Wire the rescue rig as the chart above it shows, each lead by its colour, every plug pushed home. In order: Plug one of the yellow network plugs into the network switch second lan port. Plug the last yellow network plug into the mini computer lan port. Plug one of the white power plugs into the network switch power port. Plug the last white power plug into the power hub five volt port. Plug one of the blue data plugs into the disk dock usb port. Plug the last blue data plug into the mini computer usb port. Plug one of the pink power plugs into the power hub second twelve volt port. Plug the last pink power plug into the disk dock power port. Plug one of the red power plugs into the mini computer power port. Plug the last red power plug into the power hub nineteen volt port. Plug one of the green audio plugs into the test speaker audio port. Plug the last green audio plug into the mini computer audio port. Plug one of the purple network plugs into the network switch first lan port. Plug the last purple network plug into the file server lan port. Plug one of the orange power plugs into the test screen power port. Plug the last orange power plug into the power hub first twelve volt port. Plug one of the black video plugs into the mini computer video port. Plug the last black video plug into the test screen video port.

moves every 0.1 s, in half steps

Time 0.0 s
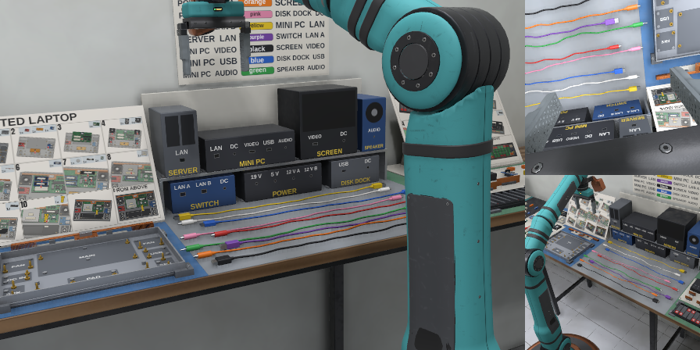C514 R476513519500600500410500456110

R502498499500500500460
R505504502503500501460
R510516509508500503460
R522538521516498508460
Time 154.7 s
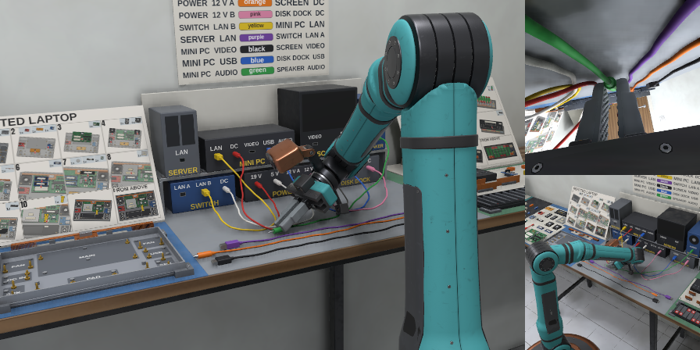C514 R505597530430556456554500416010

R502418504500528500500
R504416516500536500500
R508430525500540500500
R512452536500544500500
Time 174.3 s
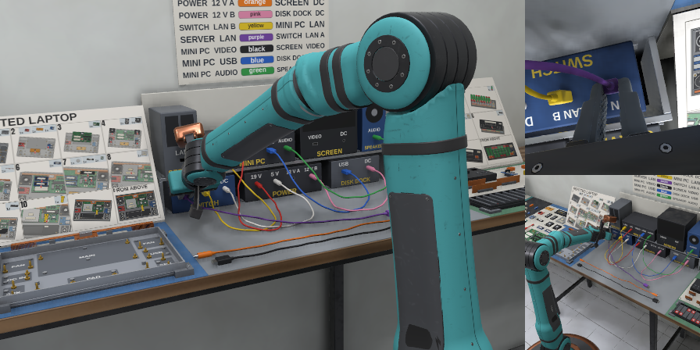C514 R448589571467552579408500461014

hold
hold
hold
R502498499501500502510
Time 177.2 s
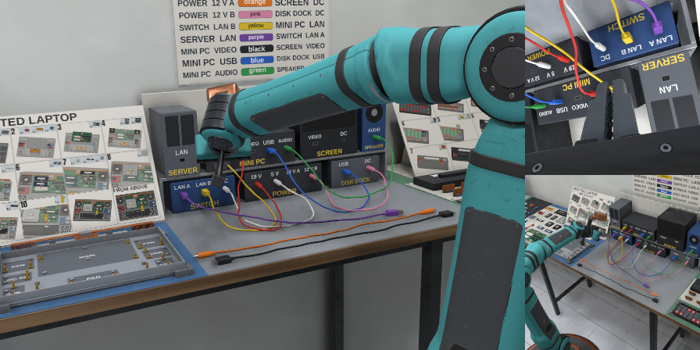C514 R475566546489554584401500487004

R603524493497548499500
R602522497496548500500
R603520499496546500500
R605520503496546500500
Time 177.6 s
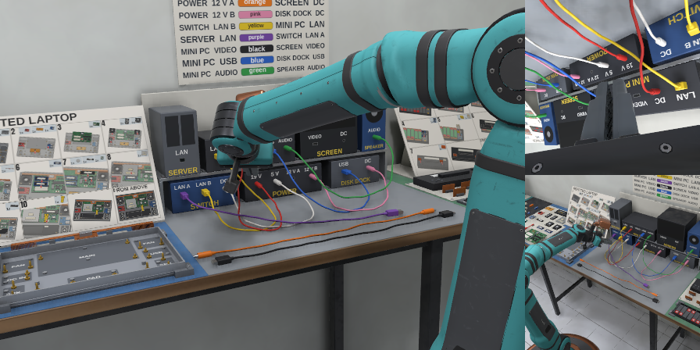C514 R493570545513556582401500515004

R606518506497548499500
R605518509497548499500
R606516511498548501500
R607516513496548502500
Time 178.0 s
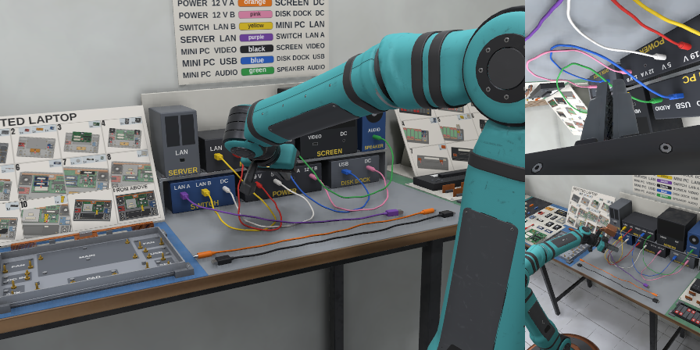C514 R512574547535557574409500542004

R607514513496548502500
R607514513496548502500
R606514511498548501500
R608514510498546501500
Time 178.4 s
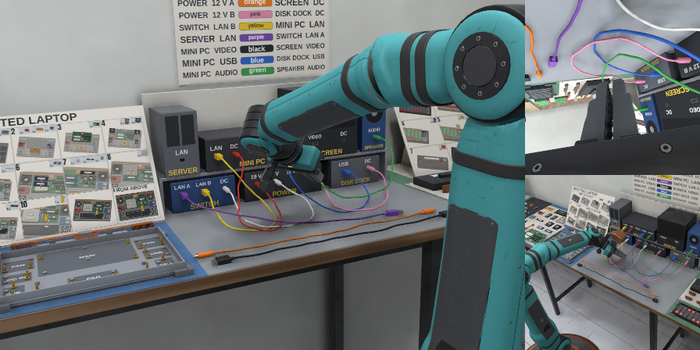C514 R531577549553560560425499566004

R606514511498546501500
R606514511498546501500
R606516511498548501500
R606516511498548501500
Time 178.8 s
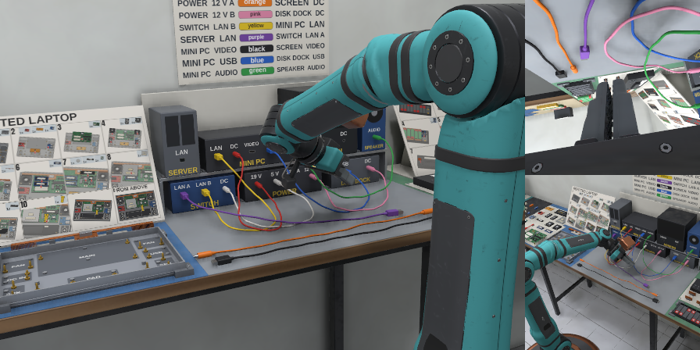C514 R549579551567561543446500584004

R605518509499546503500
R593536510499542503500
R577554508499536503500
R548560506500526500500
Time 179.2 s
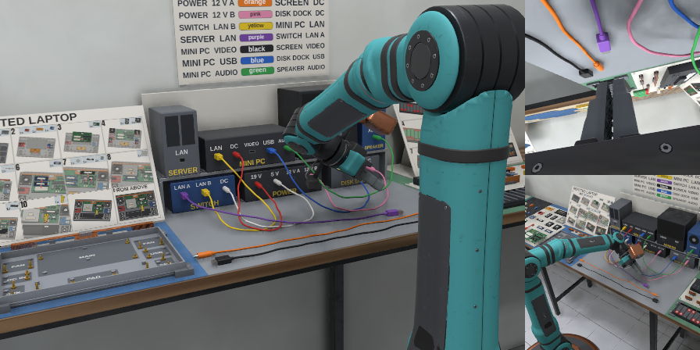C514 R566585553574563523470500595004

R525550503500514500519
R508528499
hold
R499500498
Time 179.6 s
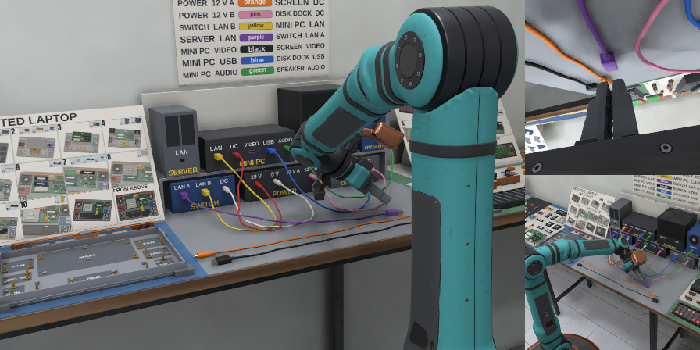C514 R569592554575563519476500597004

hold
hold
hold
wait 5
R497498499
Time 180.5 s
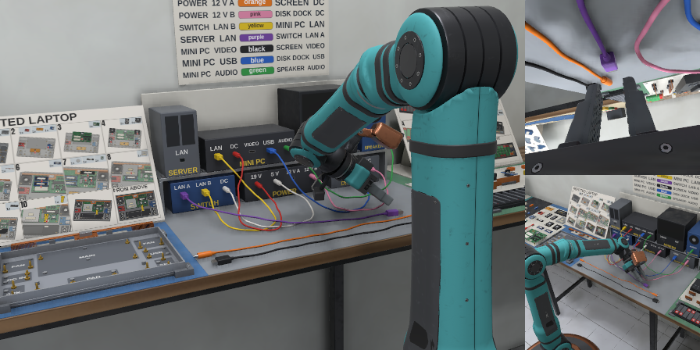C514 R569592554575563519476500597023

hold
hold
hold
R504504498500500496500
R506512500503500490500
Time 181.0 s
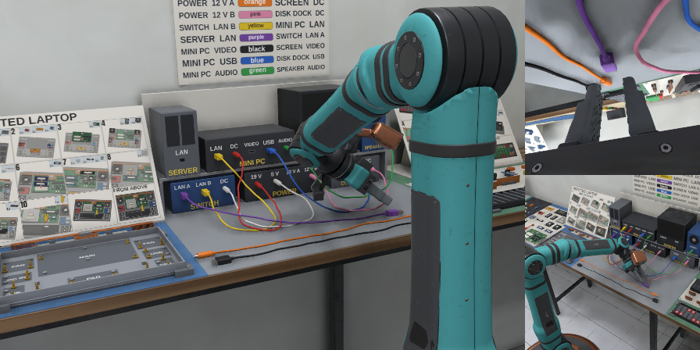C514 R569592554576563519476500597023

R511524500503500486500
R513528501503500486500
R513530501503500490500
R512526502502500495500
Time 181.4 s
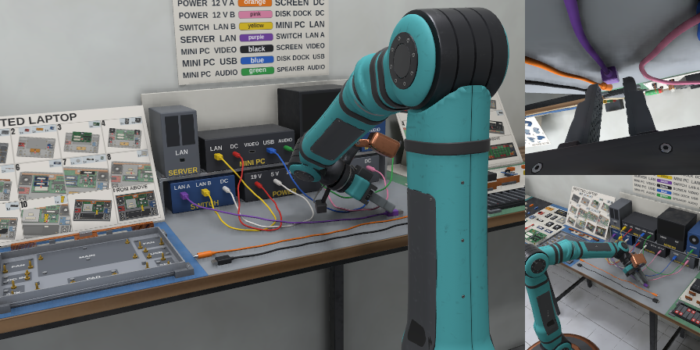C514 R571597554580556520476500597023

R509516501
R504506498
hold
R499498498500500500477
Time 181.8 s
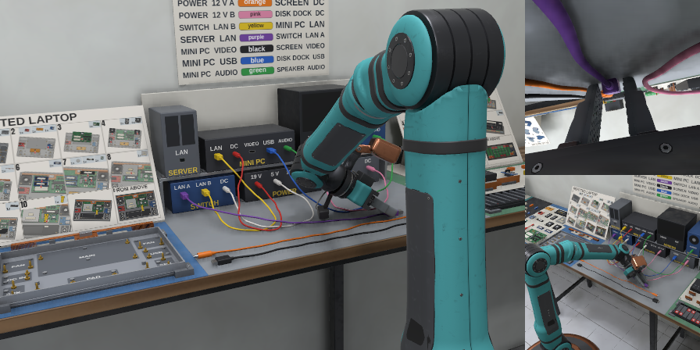C514 R572600555581555520476500597023

hold
hold
hold
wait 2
R501482497500498500500
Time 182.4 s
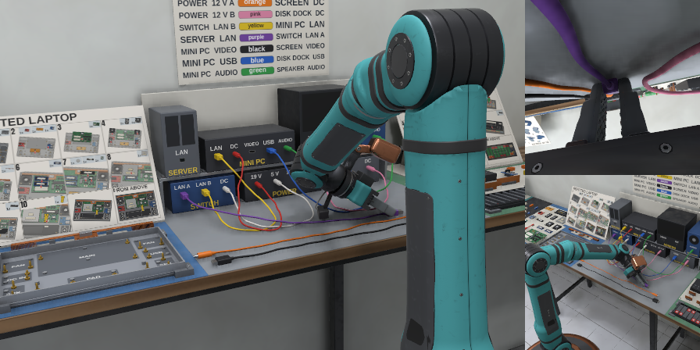C514 R572600555581555520476500597014

R499464498500496500500
R491432495500488500500
R478414488500480500500
R451418475502470499500
